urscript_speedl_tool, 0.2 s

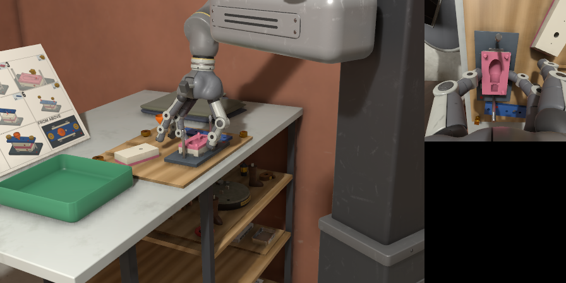R -47 422 1217, -9 98 -15, -88 -1 48, 49, tips 0 -38 175, 30 95 176, 0 35 178, -30 98 175. Base. Camera 470, -1 33 94, 100 3 0

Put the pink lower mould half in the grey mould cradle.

speedl(in_tool([-0.002, 0.001, 0.009, 0.00, 0.00, 0.00]), a=5)
rq_move(197)
set_thumb([0.000, 0.000, 0.000])
set_index([0.000, 0.000, 0.000])
set_middle([0.000, 0.000, 0.000])
set_ring([0.000, 0.000, 0.000])
set_base([0.000, 0.000, 0.00])
